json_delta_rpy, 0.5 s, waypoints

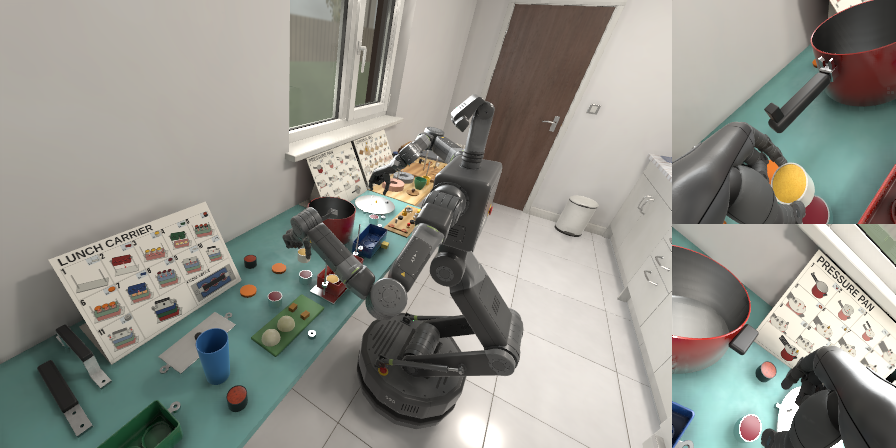R 380 -115 193, 1 1 -100, 100 0 1, 32, tips 15 14 125, 15 79 125, 6 44 74, -10 40 66, -21 40 59. L 407 399 123, -8 -19 -98, -92 39 0, 26, tips 15 -18 124, 15 -74 125, 7 -44 63, -10 -42 56, -22 -42 51. Base. Camera -113 1096 764, 43 -74 -51, -84 -54 9

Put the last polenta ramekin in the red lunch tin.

{"right": {"position": {"x": -0.1, "y": -0.3, "z": 0.1}, "thumb": {"thumb_x": -0.1, "thumb_y": 0.1, "thumb_z": 0.0}, "index": {"index_x": 0.0, "index_y": -0.5, "index_z": 0.0}, "middle": {"middle_x": 0.0, "middle_y": -0.5, "middle_z": -0.5}, "ring": {"ring_x": -0.1, "ring_y": 0.2, "ring_z": -0.3}, "little": {"little_x": 0.3, "little_y": 0.0, "little_z": 0.0}}, "left": {"position": {"x": -33.4, "y": -41.9, "z": 14.1}, "rotation": {"roll": -0.1, "pitch": -0.1, "yaw": -4.6}, "grip": 0.11, "thumb": {"thumb_x": 1.0, "thumb_y": -13.9, "thumb_z": -2.3}, "index": {"index_x": 1.7, "index_y": 14.6, "index_z": -2.8}, "middle": {"middle_x": 0.0, "middle_y": 0.0, "middle_z": -0.1}, "ring": {"ring_x": -0.1, "ring_y": 0.1, "ring_z": -0.3}, "little": {"little_x": 0.5, "little_y": 0.4, "little_z": 0.3}}, "base": {"forward": 0.0, "left": 0.1, "turn_left": 0.0}}
